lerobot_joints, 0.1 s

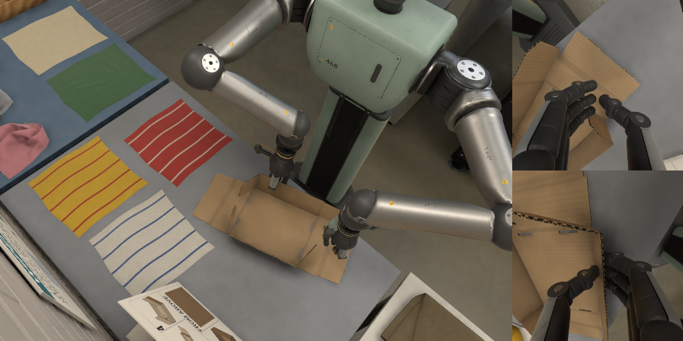R joints 91 6 -126 127 -62 -31 14, 329 -39 44, 20 5 -98, -95 -21 -21, 0, tips 0 -5 143, 23 10 146, 0 10 145, -23 10 145. L joints 94 46 -118 123 -67 -9 31, 389 219 82, -5 0 -100, 69 73 -3, 3, tips 0 11 145, 23 -10 147, 0 -10 147, -23 -9 147. Torso joints 788. Base. Camera 917 223 1202, -44 -25 -86, -61 78 8
{"right_j1.pos": 91.4, "right_j2.pos": 5.9, "right_j3.pos": -126.2, "right_j4.pos": 126.7, "right_j5.pos": -61.9, "right_j6.pos": -31.3, "right_j7.pos": 13.5, "right_grip.pos": 0, "right_thumb_x.pos": 0.0, "right_thumb_y.pos": -4.7, "right_thumb_z.pos": 143.0, "right_index_x.pos": 23.0, "right_index_y.pos": 9.6, "right_index_z.pos": 145.5, "right_middle_x.pos": 0.0, "right_middle_y.pos": 10.0, "right_middle_z.pos": 145.5, "right_ring_x.pos": -23.0, "right_ring_y.pos": 10.0, "right_ring_z.pos": 145.4, "left_j1.pos": 94.1, "left_j2.pos": 46.2, "left_j3.pos": -118.3, "left_j4.pos": 123.1, "left_j5.pos": -67.4, "left_j6.pos": -8.7, "left_j7.pos": 30.6, "left_grip.pos": 2, "left_thumb_x.pos": 0.0, "left_thumb_y.pos": 11.0, "left_thumb_z.pos": 145.1, "left_index_x.pos": 23.0, "left_index_y.pos": -9.8, "left_index_z.pos": 146.8, "left_middle_x.pos": 0.0, "left_middle_y.pos": -9.7, "left_middle_z.pos": 146.6, "left_ring_x.pos": -23.0, "left_ring_y.pos": -9.3, "left_ring_z.pos": 146.6, "t1.pos": 788.3, "forward.pos": 0.0, "left.pos": 0.0, "turn_left.pos": 0.0}

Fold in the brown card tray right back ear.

{"right_j1.pos": 91.5, "right_j2.pos": 6.0, "right_j3.pos": -126.2, "right_j4.pos": 126.7, "right_j5.pos": -61.9, "right_j6.pos": -31.0, "right_j7.pos": 13.4, "right_grip.pos": 0, "right_thumb_x.pos": 0.0, "right_thumb_y.pos": 11.3, "right_thumb_z.pos": 136.0, "right_index_x.pos": 23.0, "right_index_y.pos": -6.0, "right_index_z.pos": 137.9, "right_middle_x.pos": 0.0, "right_middle_y.pos": -1.5, "right_middle_z.pos": 140.6, "right_ring_x.pos": -23.0, "right_ring_y.pos": -2.5, "right_ring_z.pos": 139.7, "left_j1.pos": 94.6, "left_j2.pos": 46.2, "left_j3.pos": -118.6, "left_j4.pos": 127.6, "left_j5.pos": -68.0, "left_j6.pos": -8.4, "left_j7.pos": 39.3, "left_grip.pos": 3, "left_thumb_x.pos": 0.0, "left_thumb_y.pos": 10.7, "left_thumb_z.pos": 145.3, "left_index_x.pos": 23.0, "left_index_y.pos": -10.0, "left_index_z.pos": 147.2, "left_middle_x.pos": 0.0, "left_middle_y.pos": -9.5, "left_middle_z.pos": 147.2, "left_ring_x.pos": -23.0, "left_ring_y.pos": -10.0, "left_ring_z.pos": 146.9, "t1.pos": 786.0, "forward.pos": 0.0, "left.pos": 0.0, "turn_left.pos": 0.0}
